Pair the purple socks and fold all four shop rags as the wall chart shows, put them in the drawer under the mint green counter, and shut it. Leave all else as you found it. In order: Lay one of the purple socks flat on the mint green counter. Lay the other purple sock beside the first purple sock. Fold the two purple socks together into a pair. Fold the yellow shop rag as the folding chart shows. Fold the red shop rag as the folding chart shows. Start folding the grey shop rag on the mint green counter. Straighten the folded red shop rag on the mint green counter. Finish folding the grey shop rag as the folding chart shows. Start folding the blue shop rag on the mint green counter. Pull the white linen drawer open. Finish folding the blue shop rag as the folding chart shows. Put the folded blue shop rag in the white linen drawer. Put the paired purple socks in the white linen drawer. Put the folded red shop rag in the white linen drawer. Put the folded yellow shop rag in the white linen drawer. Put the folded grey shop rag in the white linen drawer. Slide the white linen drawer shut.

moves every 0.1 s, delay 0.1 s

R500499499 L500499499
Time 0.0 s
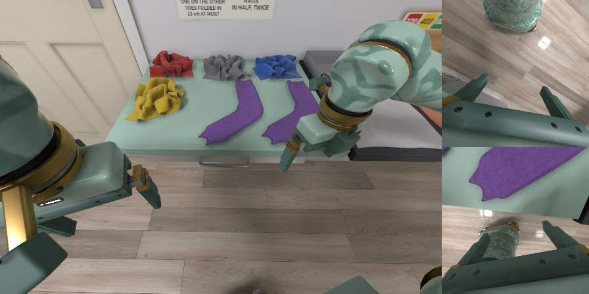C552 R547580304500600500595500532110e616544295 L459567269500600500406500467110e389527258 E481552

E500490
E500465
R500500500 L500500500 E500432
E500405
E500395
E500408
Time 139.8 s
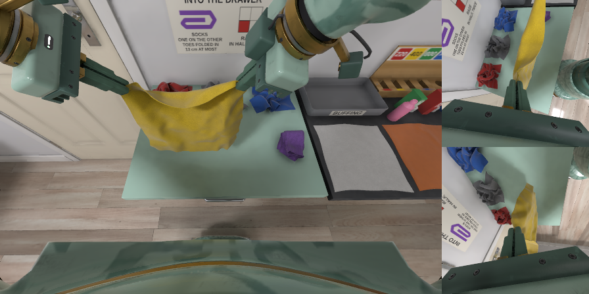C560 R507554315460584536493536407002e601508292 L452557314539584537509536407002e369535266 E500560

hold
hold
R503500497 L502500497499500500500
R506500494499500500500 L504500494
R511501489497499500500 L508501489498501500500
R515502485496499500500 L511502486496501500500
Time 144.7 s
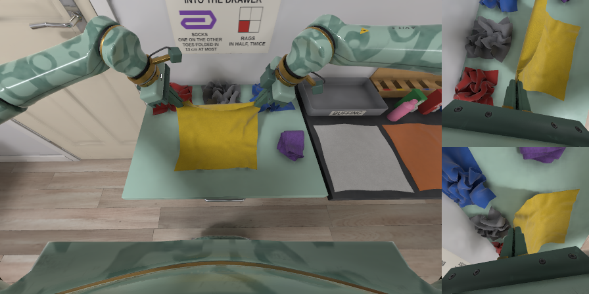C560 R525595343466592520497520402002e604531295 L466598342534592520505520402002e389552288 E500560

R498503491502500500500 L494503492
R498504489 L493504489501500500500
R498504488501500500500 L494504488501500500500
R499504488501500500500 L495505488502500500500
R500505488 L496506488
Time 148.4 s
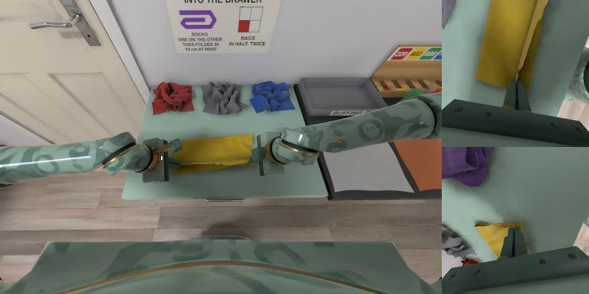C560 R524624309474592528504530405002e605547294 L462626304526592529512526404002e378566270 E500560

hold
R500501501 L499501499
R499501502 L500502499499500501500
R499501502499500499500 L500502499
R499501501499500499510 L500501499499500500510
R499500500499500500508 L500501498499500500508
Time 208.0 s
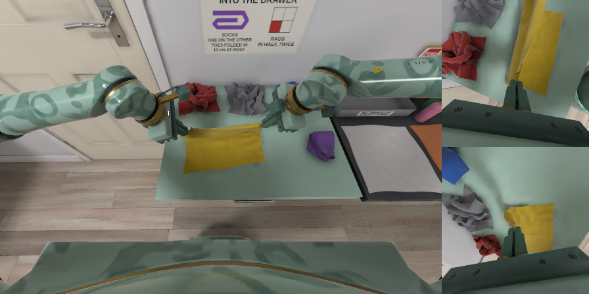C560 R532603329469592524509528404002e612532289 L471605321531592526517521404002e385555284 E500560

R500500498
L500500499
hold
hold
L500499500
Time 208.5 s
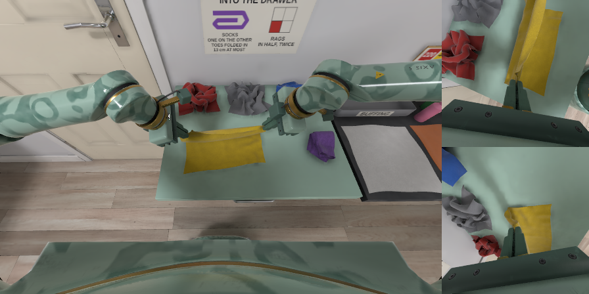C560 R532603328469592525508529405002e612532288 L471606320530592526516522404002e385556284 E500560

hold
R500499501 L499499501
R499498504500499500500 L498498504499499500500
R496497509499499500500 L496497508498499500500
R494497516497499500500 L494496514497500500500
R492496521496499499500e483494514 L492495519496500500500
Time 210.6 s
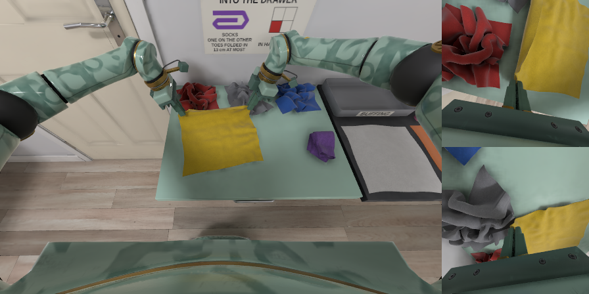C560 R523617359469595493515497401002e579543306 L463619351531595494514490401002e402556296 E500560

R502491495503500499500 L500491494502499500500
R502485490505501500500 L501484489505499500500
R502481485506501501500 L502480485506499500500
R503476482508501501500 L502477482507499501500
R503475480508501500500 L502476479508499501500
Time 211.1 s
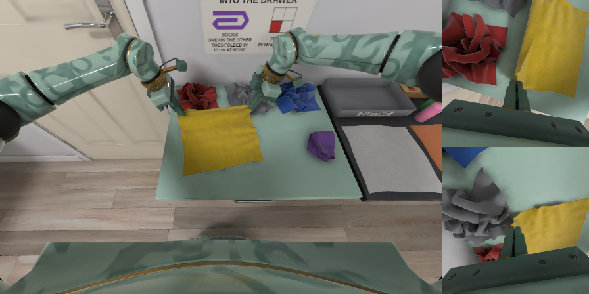C560 R524611355469595501514506401002e586539305 L463613346531595502515497401002e397555294 E500560

R503476479508501500500 L502477478508499500500
R502479479507501500500 L502480479507499500500
R502484481507501501500 L502485481506499500500
R503490483506501500500 L502490482506499500500
R503496484505501500500 L502496483505499500500
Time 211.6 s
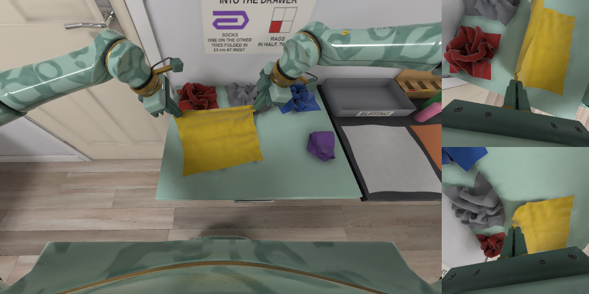C560 R526601345469594515512520403002e599530298 L465603336530594516517511402002e388551288 E500560

R502500484503500500500 L502501485504499500500
R502503486503500500500 L502504486503499500500
R502504487503500500500 L502505486503499500500
R502505486503501500500 L501506486503500500500
R502506486503501500500 L501506486503500500500
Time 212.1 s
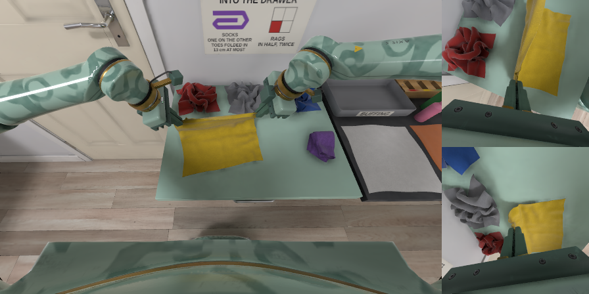C560 R527602338469593522511526404002e605530295 L466604329530592523518518403002e384553284 E500560

R502507486503500500500 L502507486
R502509485502500500500 L502509486502499501500
R502511484 L502512484
R503514483501500500500e504504497 L502515483
R503518482501500499500 L502518483501500501500
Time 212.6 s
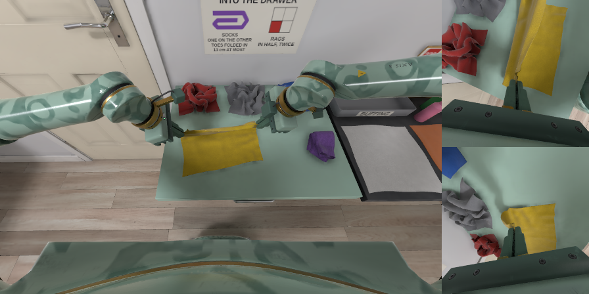C560 R528606330469592525510530405002e608532292 L467609321530592526519521404002e383555282 E500560

R502519482 L502519483
R502516486 L502516487501500501500
R502510491501500499500 L501511491
R501505495
L500501498
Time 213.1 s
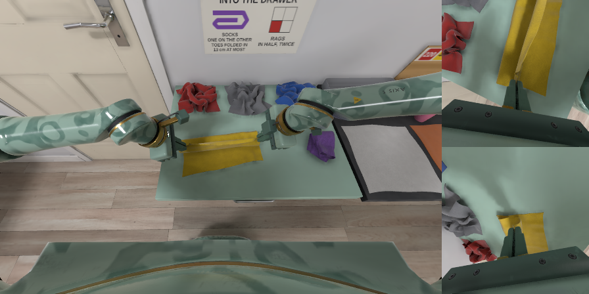C560 R529614323471592526511531405002e609535291 L468617314529592527518522404002e383560280 E500560

hold
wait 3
R500502498 L499502498500499501500
R499506496500501499500 L499506496
R499510493499500498500 L500511493500499502500
R499513491499500498500 L500514491500500502500
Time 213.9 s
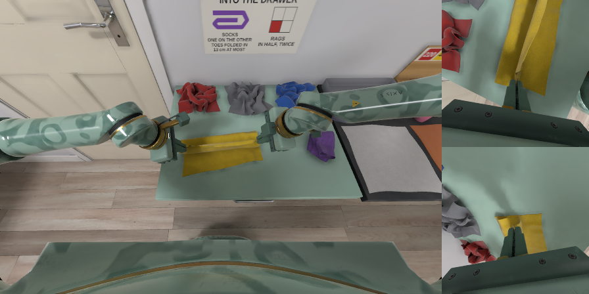C560 R529616323471592526511531405002e609537292 L468618314528592527519522404002e383561279 E500560

R500515491500500498500 L500515489499500503500
R499514491500500498500 L500514489
R499512492499500498500 L499511492499499502500
R499508494500500498500 L499508494
R500504497 L500504497500500501500
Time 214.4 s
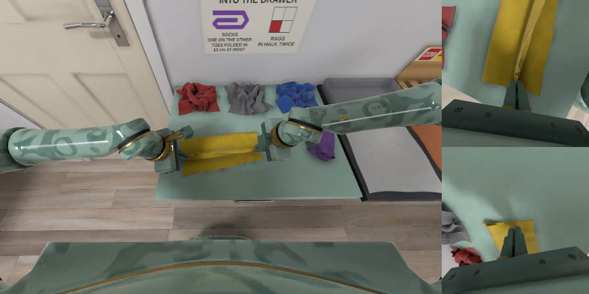C560 R529623318475593525512529405002e606541293 L468625309524593526518522404002e384564279 E500560

L500501498
hold
hold
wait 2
R500500499500500500510 L500500500500500500510
R499500499500500500514 L500501499500500500514
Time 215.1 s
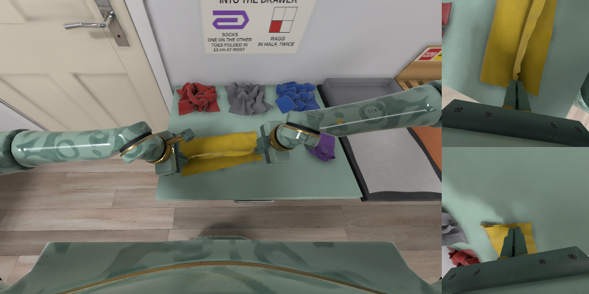C560 R529624318476594525512529405002e606541294 L468626308524594526518522404002e385565279 E500560

R499500498
R499499498500500500503 L500499498500500500503
R501496498499501500500 L499496498499500500500
R503492498497502500504 L497492497498501500503
R507487498496503501500 L495487497497503501500
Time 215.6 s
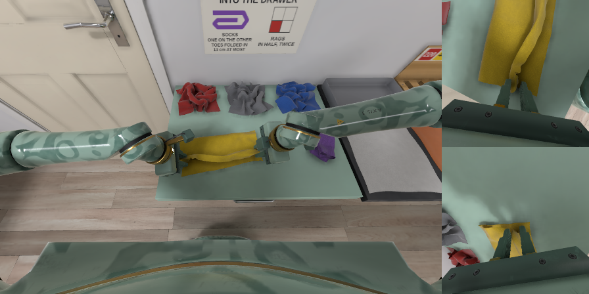C560 R528623317476594525512528405019e606541294 L468626308524594525518521404019e384565279 E500560

R509483498495504501503 L493483497497504501504
R510482498494505501500 L492482497497504501500
R509484499493506501500 L491484497497505501500
R509487500493507501500 L491487497498506501500
R509489502494508501500 L491489497499508502500
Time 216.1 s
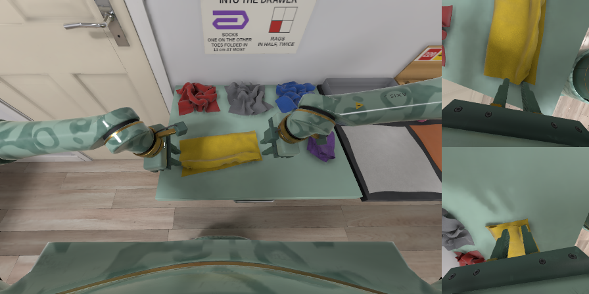C560 R533616316476595518504519402026e610536290 L464618306524595519511516402026e381559278 E500560

R509490503494509500500 L491489496500510503500
R509490504494511500503e501492498 L491490496501512504503
R509490505493512499500 L490491495501514504500
R509491505493513499500 L490491495502516504500
R509491506493514499500 L490491495502517505500
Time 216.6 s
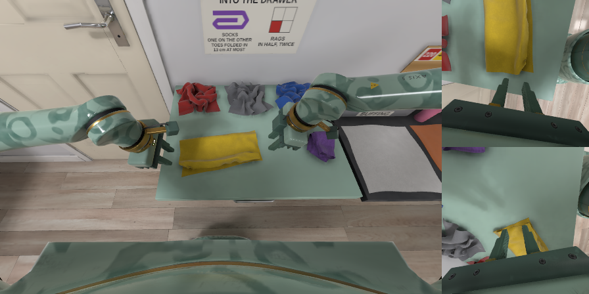C560 R537611318478597511486508401029e612532288 L459613305522596515492517402029e378553277 E500560

R509492507494515498500 L490491496502518505500
R509492507494514498500 L490492496502518505500
R509492507494514498500 L490493496502517505500
R508493506494513498500 L492493496502516505500
R507494506495512498503 L493494496502515504503
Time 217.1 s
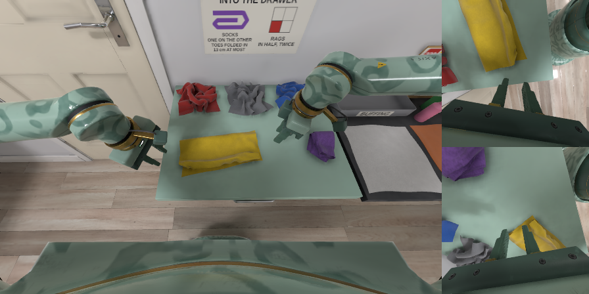C560 R542606322482598504461497408029e613530288 L454609302518598512460518410029e375547275 E500560

R505495505496510498500 L494495497501513504500
R504496505497508498500 L494496498501511503500
R503497503498506498500 L496497498501508502500
R503498502499504499500 L498498498501505501500
L499499499500502501500
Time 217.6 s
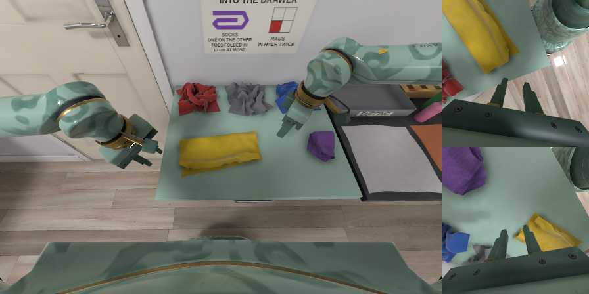C560 R545604324486599499446492416032e611529289 L451606301514598511440517422032e374544274 E500560

R501499500500501500500
hold
hold
R498500500 L502500499500501500500
R497501500500501500500 L503500499
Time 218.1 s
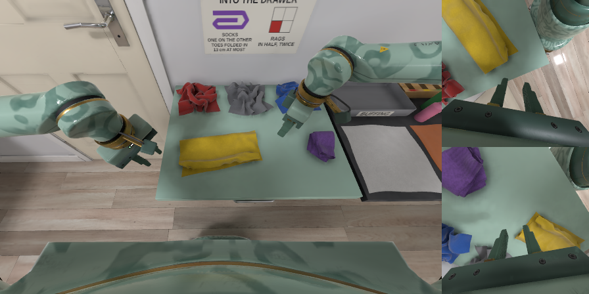C560 R545604325486599499444492417032e611529289 L451606301514598511438517423032e374544274 E500560

R494501501499503499500 L505500500501502501500
R492501501498504499500 L508501500501504501500
R489501501498505499500 L511502500501505502500
R487502502498506499500 L513502500502506502500
R484503503498508498500 L515502500502506502500
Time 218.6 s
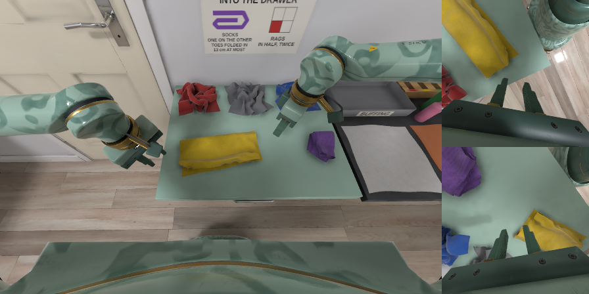C560 R542604325487599498440490421032e608530292 L454607301513599511434517427032e377544278 E500560

R482503502497509498500 L517503500502507502500
R480503503497509498500 L518504500502508503500
R480504503497509498503 L520504500502509503503
R478504503497510498500 L521504500502509503500
R477505504497511498500 L522504500501510503500
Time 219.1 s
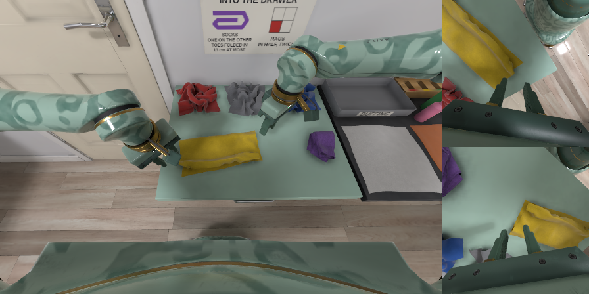C560 R532606327490599494428489431034e599531299 L463609301510599513424516437035e386545288 E500560

R476505504497512497500 L523504501502510503500
R476505504497512497500 L524505501502510503500
R475505504497511497500 L524505500502510503500
R476506503497511497500e472503510 L524505500502510503500
R476506504497511497500 L523506500502510503500
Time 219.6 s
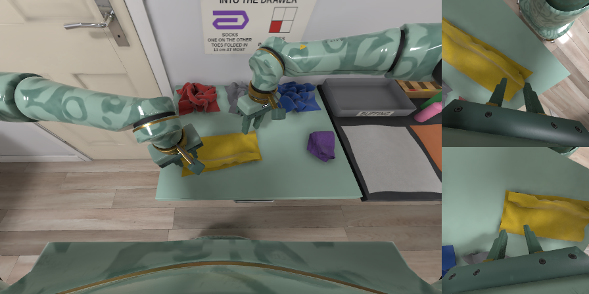C560 R520609329494599489415489448035e585534305 L475612302506599514413512452035e400546298 E500560

R476505504498511497500 L523506500501510503500
R476506504498511497500 L522506501501509503500
R478506503498510497500 L521506501501509503500
R479506503498509497500 L520506501501509503500
R481506503498509497503 L519506500501508503503
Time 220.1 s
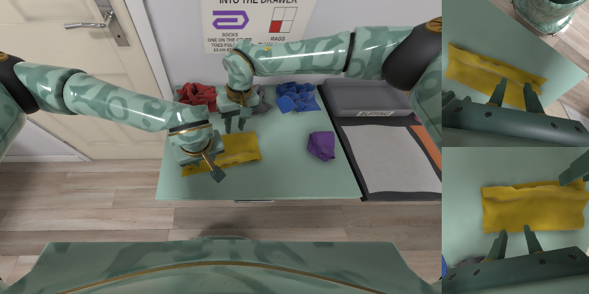C560 R507613331497599485406492467035e570537309 L487615303503599515406508468035e415546304 E500560

R483507502498508498500 L518506500501507502500
R484507502499507498500 L516507501501506502500
R487506502500505498500 L513507501501505502500
R489506501500504498500 L511506500501504501500
R492507501499503499500 L508506500501503500500
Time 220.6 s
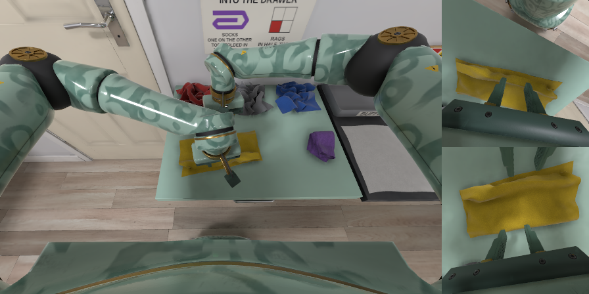C560 R499616332500598481402496480038e559541309 L496619304500599517402503480038e427546307 E500560

R494507500500502500500 L506507501500502500500
R497507499 L504508501
R498508498 L503508502499500500500
R499510498501500500500 L502509502499500500500
R499511497502500500500 L501511502498500500500
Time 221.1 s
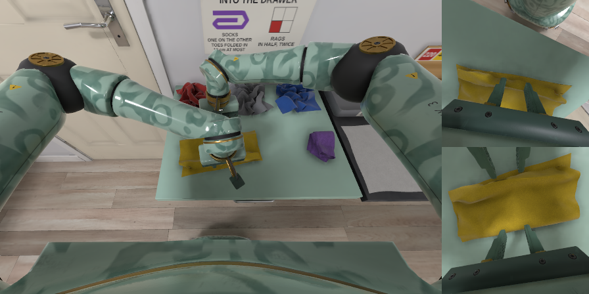C560 R496620332500598481402497483038e555544309 L499623304500599516402503483038e430549307 E500560

R499510496502500500500 L501511502498500500500
R499509496 L501510502498500500500
R499507497501500500500 L501507502498500500500
R500506498 L500506501
R500502499501500500500
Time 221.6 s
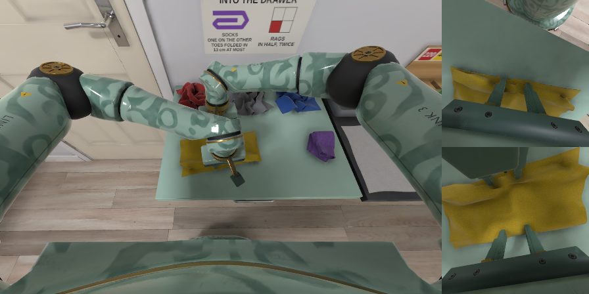C560 R495626331500599483402497483038e555547309 L499628306500599513401502483038e430552306 E500560

L500502500
hold
hold
R500501499500500500490 L500502500500500499490
R500501499500500500490 L500502500500500499490
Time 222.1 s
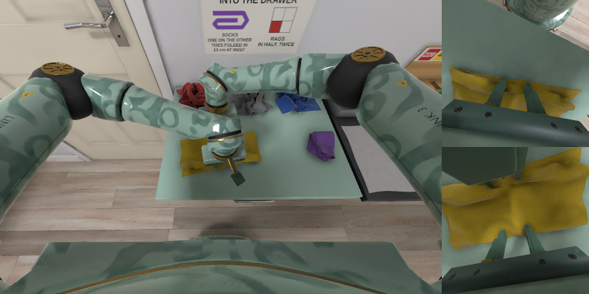C560 R495626331500599484402498483035e555547309 L499628306499599512401501483038e431552306 E500560

R500501499500500500503 L500502500500500499490
hold
R501501500
hold
L500502500500500500503
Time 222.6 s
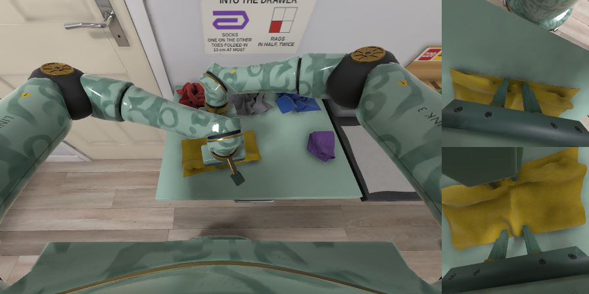C560 R495626331500599485402498483031e555546309 L499628306500599512401502483029e431552306 E500560

hold
hold
R500501500499500500490 L500502500500500499490
R501501500499500500490 L500502500500500499490
hold
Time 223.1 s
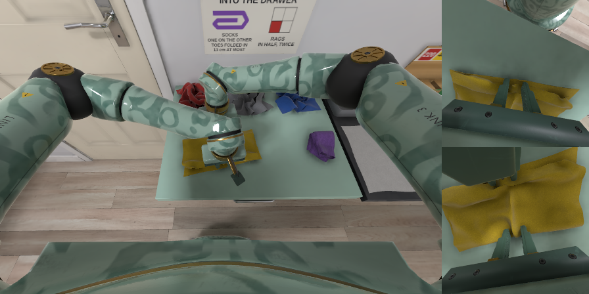C560 R495626331500599484401498483021e555547309 L499628306500599512401502483022e431552306 E500560

R500501499500500500504 L500502500500500500504
hold
hold
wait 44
R500501499500500501490 L499502500500499500490
R500501499500500501490 L499502500500499500490
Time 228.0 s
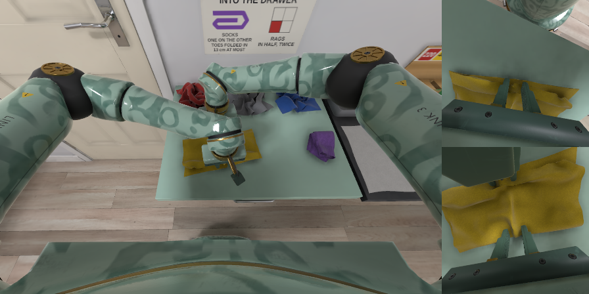C560 R495626331501599484401498483025e555547309 L499628306500599512401502483026e431552306 E500560

hold
R500501500499500500504 L500502500500500499503
R500501500499500500496 L500502500500500499495
R500501499500500500500 L499502500500500500491
hold
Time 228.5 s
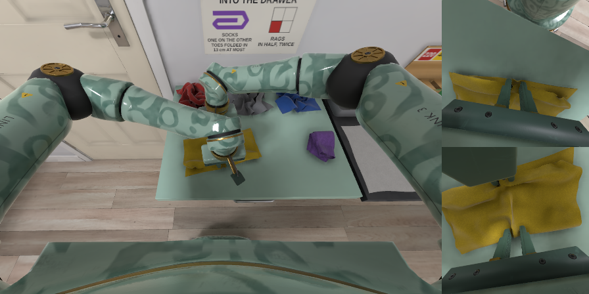C560 R495626331500599484401497483017e555547309 L499628306500599512402502483012e430552306 E500560

hold
hold
R501501500500500500495 L500502499500500499497
L500502499500500500497
R501501500500500500504 L500502499500500500500
